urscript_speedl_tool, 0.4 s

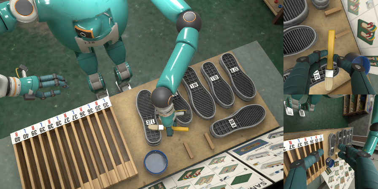R -307 811 355, 66 70 27, 65 -71 28, 36, tips 0 -27 146, 12 26 147, -12 26 147. L 102 1001 258, 22 96 -20, -10 -18 -98, 10, tips 0 13 145, 12 -14 146, -12 -14 146. Base. Camera 1118, -2 93 38, 100 2 0

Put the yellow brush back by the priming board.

speedl(in_tool([0.000, 0.000, 0.000, 0.00, 0.00, 0.00]), a=5) # right
rq_move(183) # right
set_thumb([0.000, 0.000, 0.000]) # right
set_index([0.000, 0.000, 0.000]) # right
set_middle([0.000, 0.000, 0.000]) # right
speedl(in_tool([0.046, -0.067, 0.040, 0.59, -0.07, -0.93]), a=5) # left
rq_move(255) # left
set_thumb([0.000, 0.000, 0.000]) # left
set_index([0.000, 0.000, 0.000]) # left
set_middle([0.000, 0.000, 0.000]) # left
set_base([0.000, 0.000, 0.000])
